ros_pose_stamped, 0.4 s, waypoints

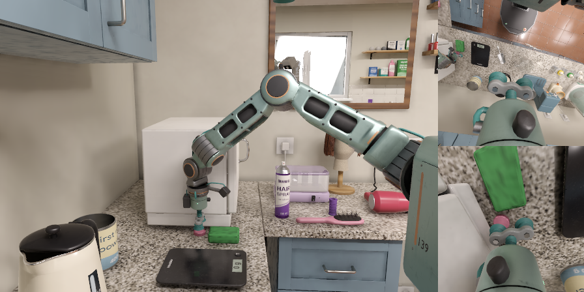R 586 -465 48, 0 -11 -99, 1 99 -11, 40. L 387 -19 602, 0 0 -100, 0 100 0, 40. Camera 446 501 474, 8 -98 -18, -100 -8 -1
right_pose: {position: {x: 0.5862, y: -0.4653, z: 0.0481}, orientation: {x: -0.006, y: -0.999, z: 0.053, w: 0.001}}
right_gripper: {position: 0.0400}
left_pose: {position: {x: 0.3874, y: -0.0190, z: 0.6021}, orientation: {x: 0.000, y: -1.000, z: 0.000, w: 0.000}}
left_gripper: {position: 0.0400}

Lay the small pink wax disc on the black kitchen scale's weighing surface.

right_pose: {position: {x: 0.5893, y: -0.4691, z: 0.0321}, orientation: {x: -0.005, y: -0.999, z: 0.048, w: -0.001}}
right_gripper: {position: 0.0000}
left_pose: {position: {x: 0.3878, y: -0.0194, z: 0.6020}, orientation: {x: 0.000, y: -1.000, z: 0.000, w: 0.000}}
